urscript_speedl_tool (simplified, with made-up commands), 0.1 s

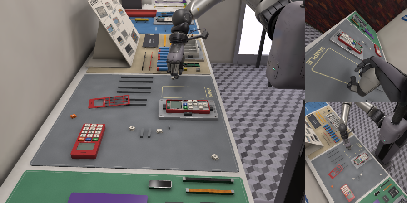R 89 429 913, 9 100 1, -40 5 -92, 7, tips 14 26 91, 15 54 92, 5 37 62, -8 34 55. Base. Camera 473, 0 50 87, 100 1 0

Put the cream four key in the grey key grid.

speedl(in_tool([-0.111, -0.115, 0.045, -0.09, -0.13, 0.27]), a=5)
rq_move(235)
set_thumb([0.000, 0.000, 0.000])
set_index([0.000, 0.000, 0.000])
set_middle([0.000, 0.000, 0.000])
set_ring([0.000, 0.000, 0.000])
set_base([0.000, 0.000, 0.00])
